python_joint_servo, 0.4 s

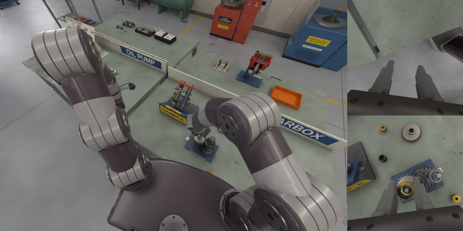R joints -43 8 50 98 -61 30 -51, 382 -21 1022, 40 -22 -89, -50 -87 0, 32. L joints 40 22 -2 125 -1 36 94, 312 403 1102, -1 0 -100, -73 -68 1, 44. Torso joints 820. Base. Camera 9 24 1683, 52 17 -83, 31 -95 0
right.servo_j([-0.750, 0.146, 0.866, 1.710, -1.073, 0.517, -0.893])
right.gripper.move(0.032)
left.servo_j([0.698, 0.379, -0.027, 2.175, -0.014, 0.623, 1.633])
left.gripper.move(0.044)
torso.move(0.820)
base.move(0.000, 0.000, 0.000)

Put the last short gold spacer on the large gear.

right.servo_j([-0.747, 0.159, 0.900, 1.685, -1.110, 0.505, -0.853])
right.gripper.move(0.000)
